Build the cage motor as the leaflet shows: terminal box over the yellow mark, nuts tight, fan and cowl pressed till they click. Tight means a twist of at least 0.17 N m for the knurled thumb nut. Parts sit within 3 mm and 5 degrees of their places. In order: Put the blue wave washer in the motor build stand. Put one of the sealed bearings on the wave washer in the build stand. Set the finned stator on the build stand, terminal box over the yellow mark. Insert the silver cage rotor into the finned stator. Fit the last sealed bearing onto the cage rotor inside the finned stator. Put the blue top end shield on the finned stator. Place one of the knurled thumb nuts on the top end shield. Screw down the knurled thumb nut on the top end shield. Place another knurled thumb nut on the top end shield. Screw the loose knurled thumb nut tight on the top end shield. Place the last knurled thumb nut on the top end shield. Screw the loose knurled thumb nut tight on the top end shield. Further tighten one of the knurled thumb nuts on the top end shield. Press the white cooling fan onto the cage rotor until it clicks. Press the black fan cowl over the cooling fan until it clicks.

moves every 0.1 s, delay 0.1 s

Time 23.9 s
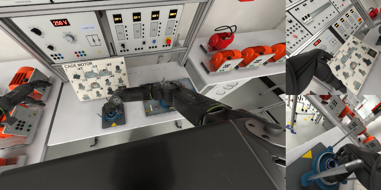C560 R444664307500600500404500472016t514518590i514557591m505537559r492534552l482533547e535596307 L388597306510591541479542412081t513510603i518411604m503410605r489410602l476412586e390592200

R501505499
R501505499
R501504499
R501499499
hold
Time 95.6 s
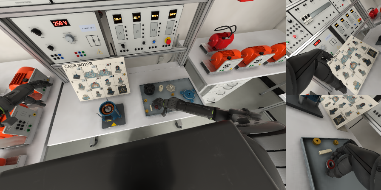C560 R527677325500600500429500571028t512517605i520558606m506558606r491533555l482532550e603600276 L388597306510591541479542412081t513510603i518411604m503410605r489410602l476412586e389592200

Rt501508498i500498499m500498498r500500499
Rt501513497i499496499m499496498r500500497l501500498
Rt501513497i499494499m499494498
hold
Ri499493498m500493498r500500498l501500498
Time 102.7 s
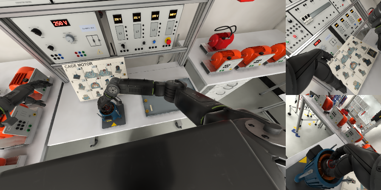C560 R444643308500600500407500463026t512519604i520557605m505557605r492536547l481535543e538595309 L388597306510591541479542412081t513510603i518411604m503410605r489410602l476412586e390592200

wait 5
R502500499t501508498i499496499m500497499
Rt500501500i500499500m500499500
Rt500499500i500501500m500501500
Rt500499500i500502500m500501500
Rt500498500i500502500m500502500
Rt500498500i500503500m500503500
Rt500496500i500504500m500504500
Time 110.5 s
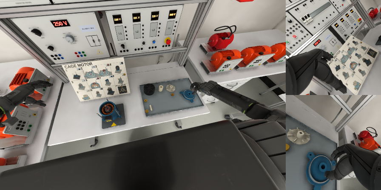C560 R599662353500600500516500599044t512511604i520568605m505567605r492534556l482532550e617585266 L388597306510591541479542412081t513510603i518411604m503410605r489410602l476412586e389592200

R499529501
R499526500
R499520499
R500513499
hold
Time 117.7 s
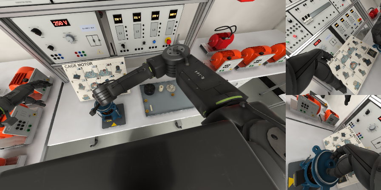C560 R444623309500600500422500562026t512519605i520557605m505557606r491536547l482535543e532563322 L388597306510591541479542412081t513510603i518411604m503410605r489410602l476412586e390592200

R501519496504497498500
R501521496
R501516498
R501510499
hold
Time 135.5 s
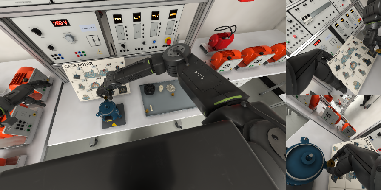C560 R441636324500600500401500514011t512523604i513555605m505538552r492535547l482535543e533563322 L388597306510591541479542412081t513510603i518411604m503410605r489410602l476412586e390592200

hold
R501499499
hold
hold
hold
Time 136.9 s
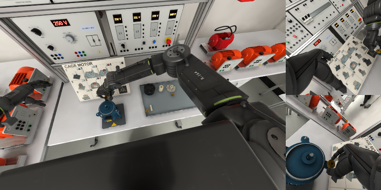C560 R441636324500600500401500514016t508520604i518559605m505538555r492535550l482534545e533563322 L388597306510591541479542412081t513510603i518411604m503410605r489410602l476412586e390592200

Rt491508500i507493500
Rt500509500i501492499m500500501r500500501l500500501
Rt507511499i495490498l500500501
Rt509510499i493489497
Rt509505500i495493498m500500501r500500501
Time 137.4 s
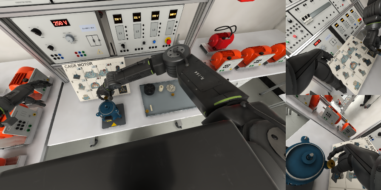C560 R441636324500600500401500514001t500530604i525549604m505538557r492535551l482534546e533563322 L388597306510591541479542412081t513510603i518411604m503410605r489410602l476412586e390592200

Rt509505500i495494498
Rt510505499i495494497
Rt510506498i494494497l500500501
Rt511506498i494494497
Rt511507497i494493497
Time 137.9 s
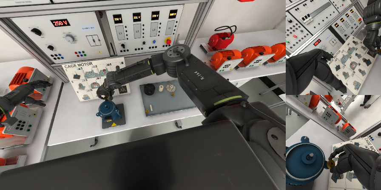C560 R441636324500600500401500514006t504526605i521553605m505538557r492535552l482534547e533563322 L388597306510591541479542412081t513510603i518411604m503410605r489410602l476412586e390592200

Rt510509497i495492497
Rt509510497i496491497
hold
Rt503498500i498502500
Rt502495500i499505500
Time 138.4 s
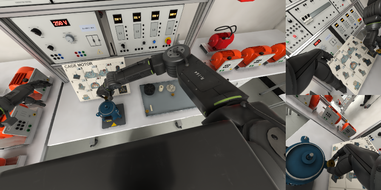C560 R441636324500600500401500514010t512524605i513555605m505538557r492535552l482534547e533563322 L388597306510591541479542412081t513510603i518411604m503410605r489410602l476412586e390592199

Rt501495500i500505500
Rt495497500i505503500
Rt489502500i511499500
Rt485506500i514494500
Rt489508500i511492500m500500501
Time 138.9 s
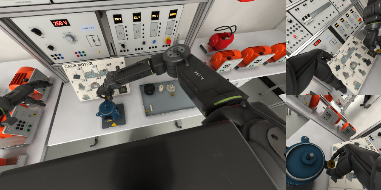C560 R441636324500600500401500514016t506520605i520559605m505538557r492535552l482534547e533563322 L388597306510591541479542412081t513510603i518411604m503410605r489410602l476412586e390592200

Rt496509499i504492499
Rt504510499i497490498
Rt508511498i493489497
Rt509506500i494493498
hold
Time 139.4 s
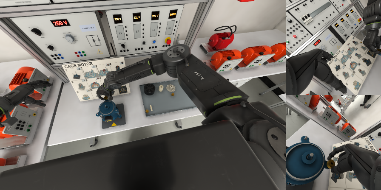C560 R441636324500600500401500514001t500530604i525549604m505538558r492535552l482534547e533563322 L388597306510591541479542412081t513510603i518411604m503410605r489410602l476412586e390592200

Rt509505500i495494498
Rt510506498i495494497
Rt510506498i494494497
Rt511507497i494493497
Rt511508497i495492497
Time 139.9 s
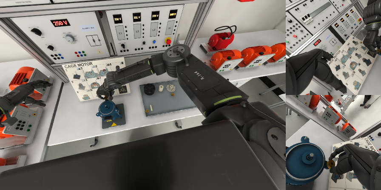C560 R441636324500600500401500514007t505526605i520553605m505538558r492535552l482534547e533563322 L388597306510591541479542412081t513510603i518411604m503410605r489410602l476412586e390592200

Rt510510497i495492497
hold
R502499499t504500500i497501500
Rt503497500i499504500
Rt502495500i500505500
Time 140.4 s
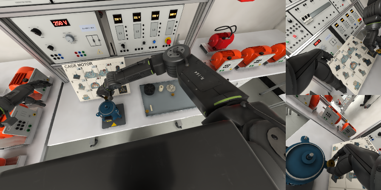C560 R441636324500600500401500514011t512523605i512556605m505538558r492535552l482534547e533563322 L388597306510591541479542412081t513510603i518411604m503410605r489410602l476412586e390592199

Rt498496500i503503500
Rt491499500i509500500
Rt485504500i513496500
Rt486508500i513493500
Rt493509500i507492500
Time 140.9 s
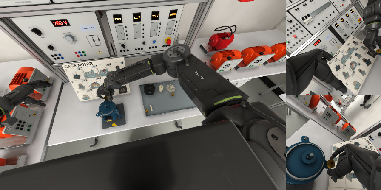C560 R441636324500600500401500514014t503521605i523558605m505538558r492535552l482534547e533563322 L388597306510591541479542412081t513510603i518411604m503410605r489410602l476412586e390592200

Rt501510499i499491499
Rt508511499i494489498
Rt508510499i493490497
Rt509505500i495493498
Rt509505499i495494497
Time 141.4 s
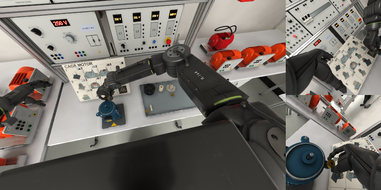C560 R441636324500600500401500514001t500530605i525550605m505538558r492535552l482534547e533563322 L388597306510591541479542412081t513510603i518411604m503410605r489410602l476412586e390592200

Rt510505499i495494497
Rt510505498i494494497
Rt510506498i494493497
Rt511507497i494492497
Ri495491497
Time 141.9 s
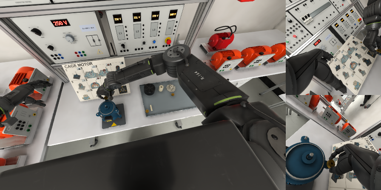C560 R441636324500600500401500514008t506525605i519554605m505538558r492535552l482534547e533563322 L388597306510591541479542412081t513510603i518411604m503410605r489410602l476412586e390592200

Rt509510497i496491497
hold
Rt503498500i498503500
Rt502495500i499505500
Rt499495500i500505500
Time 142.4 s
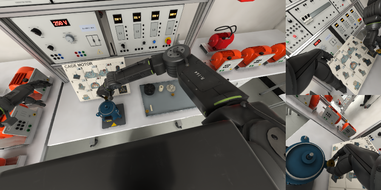C560 R441636324500600500401500514012t513523605i513557605m505538558r492535552l482534547e534563322 L388597306510591541479542412081t513510603i518411604m503410605r489410602l476412586e390592199

Rt493498500i505502500
Rt487502500i511498500
Rt485506500i514493500
Rt490508499i510492499
Rt498509499i503491499
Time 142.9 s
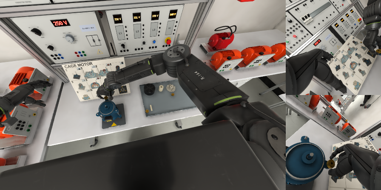C560 R441636324500600500401500514012t500522605i525556605m505538558r492535552l482534547e533563322 L388597306510591541479542412081t513510603i518411604m503410605r489410602l476412586e390592200

Rt505511499i496490498
Rt509511499i494490497
Rt509506500i495493498
Ri495493498
Rt509505499i494494497
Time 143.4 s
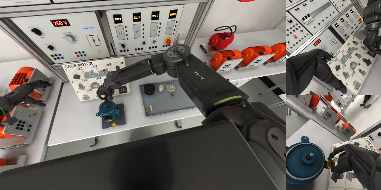C560 R441636324500600500401500514002t501529605i525550605m505538558r492535552l482534547e533563322 L388597306510591541479542412081t513510603i518411604m503410605r489410602l476412586e390592200

Rt510505498
Rt511506498i494493497
Rt511507498i494493497
Rt511508497i494492497
Rt510509497i495491497
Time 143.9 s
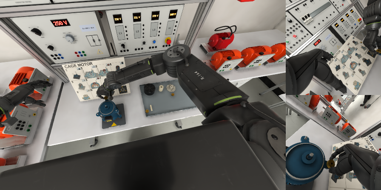C560 R441636324500600500401500514009t508525605i517555605m505538558r492535552l482534547e534563322 L388597306510591541479542412081t513510603i518411604m503410605r489410602l476412586e390592200

Rt508510497
Rt503499500i498501500
Rt502496500i499504500
Rt501495500i499505500
Rt496497500i503503500
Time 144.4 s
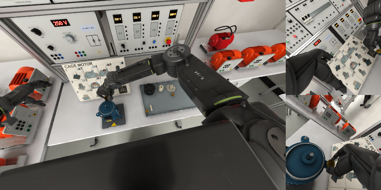C560 R441636324500600500401500514015t514521605i513559605m505538558r492535552l482534547e533563322 L388597306510591541479542412081t513510603i518411604m503410605r489410602l476412586e390592199

R501500499t489500500i509499500
Rt485505500i514495500
Rt487507500i513493500
Rt495508499i506492499
Rt503510499i498491498
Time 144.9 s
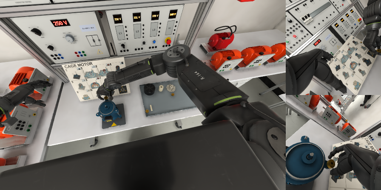C560 R441636324500600500401500514008t498525605i528553605m505538558r492535552l482534547e533563322 L388597306510591541479542412081t513510603i518411604m503410605r489410602l476412586e390592200

Rt508511499i493489497
Rt509507500i494492498
Rt508505500
Rt509505499i495494498
Rt509505498
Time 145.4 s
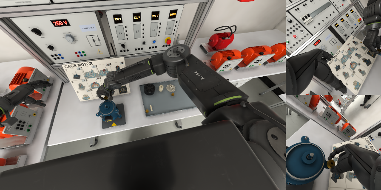C560 R441636324500600500401500514003t502529605i524551605m505538558r492535552l482534547e533563322 L388597306510591541479542412081t513510603i518411604m503410605r489410602l476412586e390592200

Rt510506498i494494497
Rt511507498i494493497
Rt511508498i494493497
Rt510509497i494492497
Rt509510497
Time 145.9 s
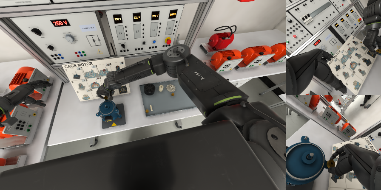C560 R441636324500600500401500514009t509524605i516555605m505538558r492535552l482534547e533563322 L388597306510591541479542412081t513510603i518411604m503410605r489410602l476412586e390592200

Rt505499500i497501500
Rt503497500i499503500
Rt501495500i499505500
Rt498496500i501503500
Rt492499500i507501500
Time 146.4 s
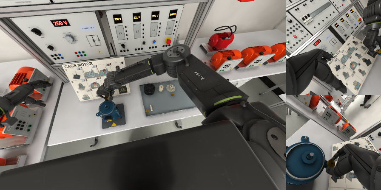C560 R441636324500600500401500514017t513520605i513560605m505538558r492535552l482534547e533563322 L388597306510591541479542412081t513510603i518411604m503410605r489410602l476412586e390592200

Rt486504500i512496500
Rt486507500i514493500
Rt491508499i509493499
Rt500509499i501492499
Rt507511499i495490498
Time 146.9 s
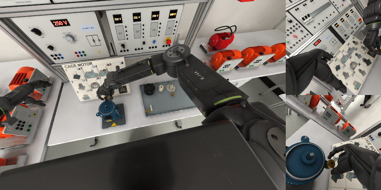C560 R441636324500600500401500514005t498527604i527552604m505538558r492535552l482534547e533563322 L388597306510591541479542412081t513510603i518411604m503410605r489410602l476412586e390592200

Rt508510499i493489497
Rt508505500i495493498
Ri495494498
Rt509504499
Rt509505498i494494497
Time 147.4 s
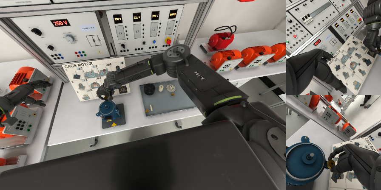C560 R441636324500600500401500514003t502529605i523551605m505538558r492535552l482534547e533563322 L388597306510591541479542412081t513510603i518411604m503410605r489410602l476412586e390592200

Rt510505498i494494497
Rt510506498i493493497
Rt510508497
Rt509509497i496491497
hold
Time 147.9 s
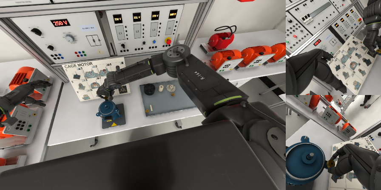C560 R441636324500600500401500514010t511524604i515555605m505538558r492535552l482534547e533563322 L388597306510591541479542412081t513510603i518411604m503410605r489410602l476412586e390592200

Rt503498500i497502500
Rt502495500i499505500
Rt500495500
Rt495497500i505503500
Rt489502500i511499500
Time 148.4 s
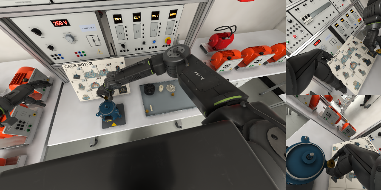C560 R441636324500600500401500514017t512519605i513560605m505538558r492535552l482534547e533563322 L388597306510591541479542412081t513510603i518411604m503410605r489410602l476412586e390592200

Rt485506500i514494500
Rt489508500i511492500
Rt496509499i504492499
Rt504510499i497490498
Rt508511499i493489497
